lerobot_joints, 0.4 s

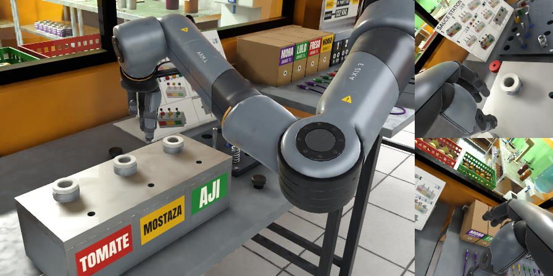R joints 12 79 31 132 74 -113 57, 431 -396 466, -1 0 -100, 90 -43 -1, 96, tips 17 -13 122, 29 106 123, 6 107 125, -18 107 121. L joints -8 62 11 125 80 -74 -22, 469 341 195, 1 2 -100, -69 72 1, 33, tips 17 -22 124, 26 -71 125, 6 -72 125, -13 -40 62. Torso joints 690. Base. Camera -67 907 543, 51 -74 -43, -82 -58 3
{"right_j1.pos": 11.7, "right_j2.pos": 79.0, "right_j3.pos": 31.0, "right_j4.pos": 132.1, "right_j5.pos": 74.0, "right_j6.pos": -112.7, "right_j7.pos": 56.6, "right_grip.pos": 100, "right_thumb_x.pos": 16.9, "right_thumb_y.pos": -12.7, "right_thumb_z.pos": 121.9, "right_index_x.pos": 29.1, "right_index_y.pos": 106.0, "right_index_z.pos": 123.5, "right_middle_x.pos": 5.6, "right_middle_y.pos": 107.0, "right_middle_z.pos": 124.6, "right_ring_x.pos": -18.0, "right_ring_y.pos": 106.8, "right_ring_z.pos": 121.1, "left_j1.pos": -7.6, "left_j2.pos": 61.6, "left_j3.pos": 11.2, "left_j4.pos": 124.8, "left_j5.pos": 80.2, "left_j6.pos": -73.5, "left_j7.pos": -22.1, "left_grip.pos": 35, "left_thumb_x.pos": 16.8, "left_thumb_y.pos": -21.7, "left_thumb_z.pos": 123.9, "left_index_x.pos": 25.7, "left_index_y.pos": -71.3, "left_index_z.pos": 124.7, "left_middle_x.pos": 5.6, "left_middle_y.pos": -71.6, "left_middle_z.pos": 125.1, "left_ring_x.pos": -13.2, "left_ring_y.pos": -40.4, "left_ring_z.pos": 61.9, "t1.pos": 690.5, "forward.pos": 0.0, "left.pos": 0.0, "turn_left.pos": 0.0}

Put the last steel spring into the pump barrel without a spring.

{"right_j1.pos": 11.7, "right_j2.pos": 79.0, "right_j3.pos": 31.0, "right_j4.pos": 132.1, "right_j5.pos": 74.0, "right_j6.pos": -112.7, "right_j7.pos": 56.5, "right_grip.pos": 100, "right_thumb_x.pos": 16.8, "right_thumb_y.pos": -12.7, "right_thumb_z.pos": 121.9, "right_index_x.pos": 29.1, "right_index_y.pos": 105.9, "right_index_z.pos": 123.5, "right_middle_x.pos": 5.6, "right_middle_y.pos": 107.0, "right_middle_z.pos": 124.6, "right_ring_x.pos": -18.0, "right_ring_y.pos": 106.8, "right_ring_z.pos": 121.1, "left_j1.pos": 0.1, "left_j2.pos": 60.9, "left_j3.pos": -1.0, "left_j4.pos": 131.4, "left_j5.pos": 79.6, "left_j6.pos": -73.9, "left_j7.pos": -21.0, "left_grip.pos": 36, "left_thumb_x.pos": 16.8, "left_thumb_y.pos": -21.4, "left_thumb_z.pos": 123.9, "left_index_x.pos": 25.9, "left_index_y.pos": -71.3, "left_index_z.pos": 124.7, "left_middle_x.pos": 5.6, "left_middle_y.pos": -72.2, "left_middle_z.pos": 125.1, "left_ring_x.pos": -13.1, "left_ring_y.pos": -40.1, "left_ring_z.pos": 67.0, "t1.pos": 690.5, "forward.pos": 0.0, "left.pos": 0.0, "turn_left.pos": 0.0}
